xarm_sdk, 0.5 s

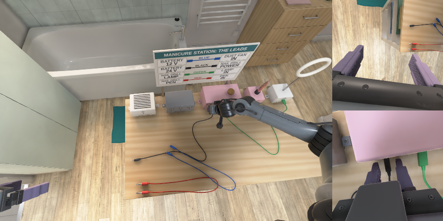R 483 -407 890, 39 -9 -92, -23 -97 0, 34. L 328 376 1215, 16 -27 -95, -37 -91 20, 94. Base. Head -19 66. Camera 216 -20 1726, 38 -13 -91, -33 -94 0
right.set_servo_cartesian([483.5, -407.3, 890.0, -179.8, -23.8, -13.5])
right.set_gripper_position(307)
left.set_servo_cartesian([327.9, 375.6, 1215.2, 168.0, -14.2, -19.0])
left.set_gripper_position(850)
base.move(0.0, 0.0, 0.0)
head.move(-19.2, 66.0)

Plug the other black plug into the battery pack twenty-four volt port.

right.set_servo_cartesian([468.6, -398.5, 916.1, -179.8, -23.8, -12.0])
